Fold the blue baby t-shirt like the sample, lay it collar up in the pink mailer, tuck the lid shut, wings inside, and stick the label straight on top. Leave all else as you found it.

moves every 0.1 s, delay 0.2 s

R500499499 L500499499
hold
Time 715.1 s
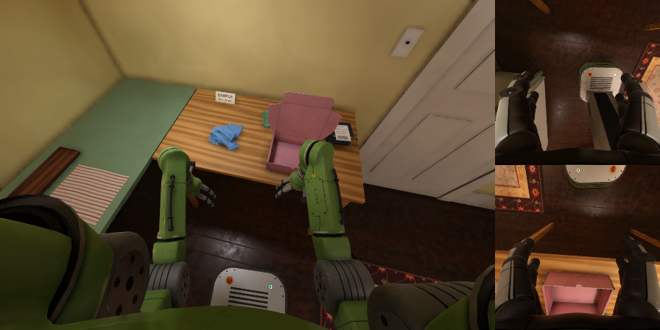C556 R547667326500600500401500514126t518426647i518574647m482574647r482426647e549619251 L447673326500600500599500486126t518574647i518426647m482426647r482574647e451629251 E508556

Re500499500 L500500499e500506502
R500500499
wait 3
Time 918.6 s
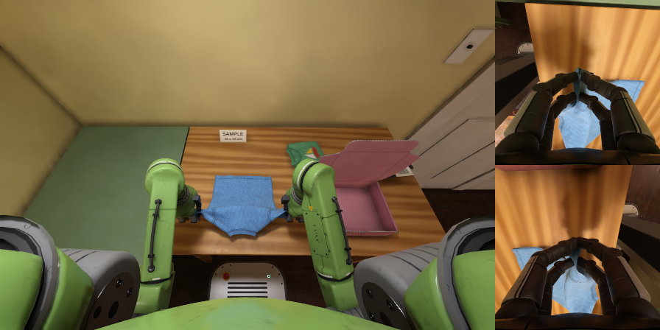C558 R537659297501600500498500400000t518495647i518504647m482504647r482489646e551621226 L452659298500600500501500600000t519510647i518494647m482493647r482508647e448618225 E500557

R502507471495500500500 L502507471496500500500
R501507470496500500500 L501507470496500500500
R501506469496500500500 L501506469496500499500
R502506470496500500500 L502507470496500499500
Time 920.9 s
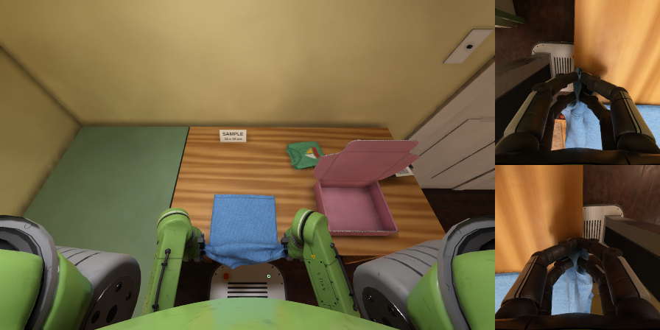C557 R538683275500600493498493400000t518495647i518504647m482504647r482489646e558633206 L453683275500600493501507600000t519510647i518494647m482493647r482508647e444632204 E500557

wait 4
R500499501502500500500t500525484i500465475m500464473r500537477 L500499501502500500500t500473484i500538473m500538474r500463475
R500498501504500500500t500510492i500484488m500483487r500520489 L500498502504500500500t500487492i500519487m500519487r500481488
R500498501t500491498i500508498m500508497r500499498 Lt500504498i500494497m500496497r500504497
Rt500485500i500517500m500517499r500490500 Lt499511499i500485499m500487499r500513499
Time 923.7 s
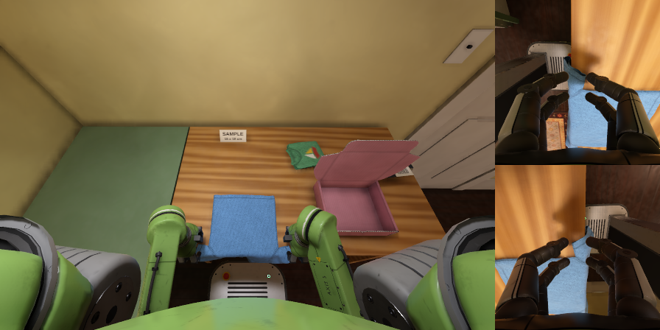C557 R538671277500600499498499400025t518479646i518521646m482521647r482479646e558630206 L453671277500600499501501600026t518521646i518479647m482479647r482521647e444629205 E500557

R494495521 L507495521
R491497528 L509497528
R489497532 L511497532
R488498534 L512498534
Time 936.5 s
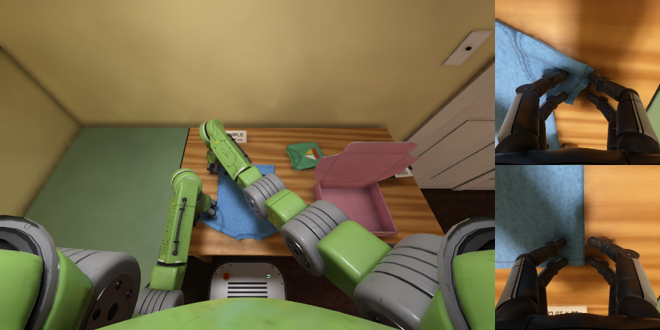C558 R470686362501600500400501501025t518480646i518521647m482521647r482478646e512616298 L455686311501600499400501501024t518519647i518479646m482479647r482520647e449632235 E500557

R504502498t500505500i500495500m500495500r500504501 L503500499t500494500i500505500m500505500r500494500
R504502498t500504500i500495500m500495500r500504501 L503500499t500494500m500505500r500494500
R504502498t500504501i500495500m500495500r500504501 L503500499t500494500i500505500m500505500r500494500
R504502498t500504500i500495500m500495500r500504500 L503500500t500494500i500504500m500505500r500494500
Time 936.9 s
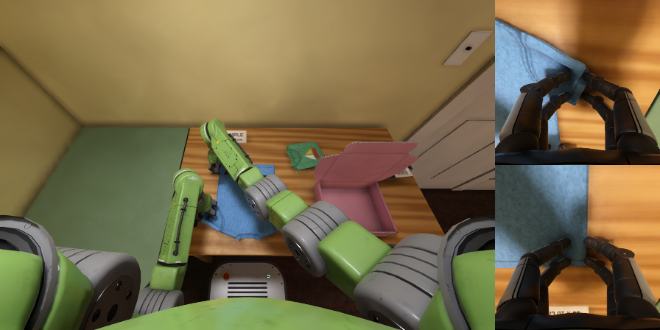C558 R471686362501600500400501501016t518485646i518516647m482516647r482483646e513617297 L456686311501600499400501501013t518513647i518484646m482484647r482514647e448632235 E500557

R504502498t500505500i500495500m500495500r500505500 L503500500t500494500i500504500m500505500r500494500
R504502498t500505500i500495500m500495500r500505500 L503500500t500494499i500505500m500505500r500494499
R504502498t500505500i500494500m500494500r500504500 L503500499t500494499m500505500r500494499
R504502499t500505500i500494499m500494499r500504500 L504500499t500494499i500505500m500505500r500494499
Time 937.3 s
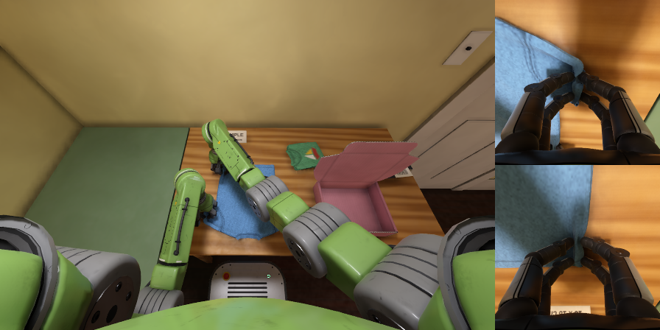C558 R472686362500600500400500501004t518490647i518511647m482511647r482488646e513618297 L458686311500600499400500501002t518506647i518488647m482490647r482507647e448632235 E500557

Rt500505500i500493499m500494499r500504500 Li500506500m500506500
R503502498t500505500i500493499m500494499r500504500 L502501500t500499499m500506499r500493499
Rt500500499i500495499r500505500 Li500501499m500507499r500497499
R502503499i500497498m500493499r500506500 Lt500490496i500511495m500511495r500487494
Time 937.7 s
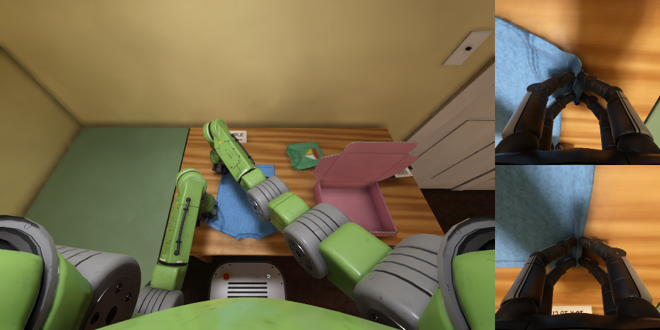C558 R473686362500600500400500501001t518493647i518510648m482507647r482491647e514619297 L458686311500600499400500501001t518506648i518489648m482491648r482508648e448632235 E500557

Rt500500499r500507499 Lt500479489i500526486m500526485r500472484
Rt500508498i500488495m500489495r500510496 Lt500470482i500538475m500538473r500460471
Rt500519491i500473485m500474484r500525485 L501501499t500469479i500541471m500541470r500457468
Rt500527484i500461474m500461472r500537474
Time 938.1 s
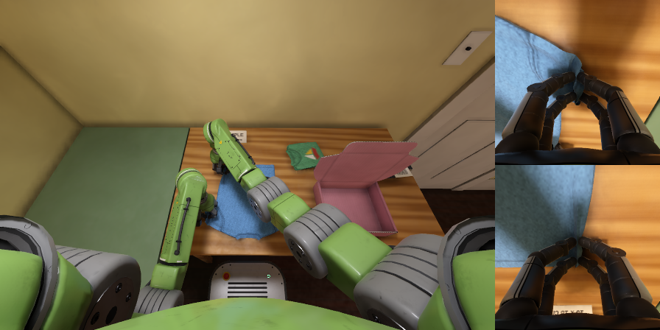C558 R473686362500600500400500501000t518492647i518509647m482507649r482491648e514619297 L458686311500600499400500501000t518505647i518490647m482492647r482508648e448632236 E500557

Rt500529481i500457469m500459468r500540470 Li500541472r500458469
Rm500459469r500540471
Ri500458470
Rr500539472
hold
R502502498 L501500499
R502500498499500501500 L501495499
R503497498499500502500 L502490500500500499500
R504493498500500503500 L505484500500500498500
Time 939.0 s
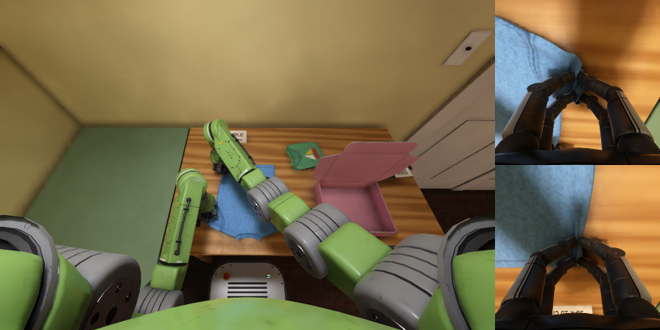C558 R473686362500600500400500501000t518494646i518508647m482507647r482492647e514619296 L459686310500600499400500501000t518505647i518490647m482492647r482507648e448632235 E500557

R504490499501500504500 L508479499500500498500
R505490499500500504500 L511479499500500498500
R506491499500500504500 L513481499500500498500e500495505
R508492499500500504500 L516483499500500498500e500498506
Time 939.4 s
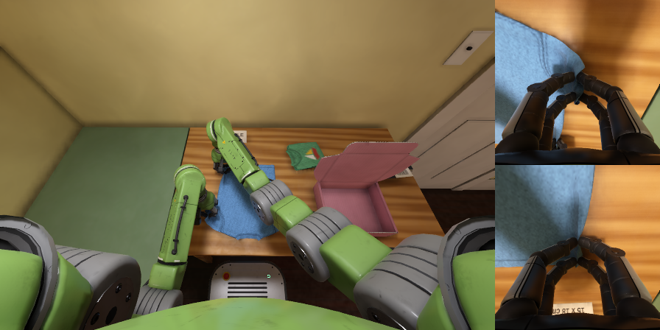C558 R474683361495600500400495501000t518494646i518508647m482507647r482492647e517622294 L461679310503600499400503501000t518505647i518490647m482492647r482507648e448629236 E500557

R508493500500500504500e505502499 L519485500500500498500e500495506
R509494499500500504500e508506498 L521489500500500498500
R510495499500500504500e509508497 L522491499500500498500
R510496499500500504500 L523493499500500498500
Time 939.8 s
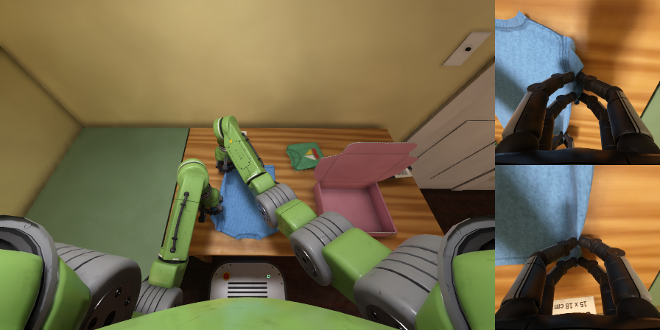C558 R477680361489599500401489501000t518494646i518508647m482507647r482492647e521624293 L469672310506600500400506501000t518505647i518490647m482492647r482507648e448628238 E500557

R509496499500500504500 L523494499500500497500
R510499499500500504500 L523497499
R510500499500500504500 L523500499500500498500
R510501499499500504500 L523503499500500497500
